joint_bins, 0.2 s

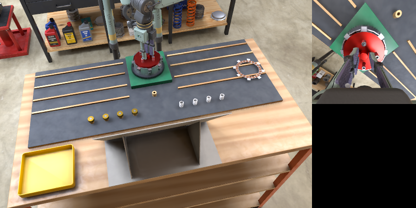R joints -74 112 61 129 55 97 72, 535 4 124, 0 0 -100, 71 -70 0, 27. Torso joints 563. Base. Camera 1438 -110 926, -60 10 -79, 20 98 -3

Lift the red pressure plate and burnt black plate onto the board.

128 127 129 129 129 127 128 58 128 128 128 128
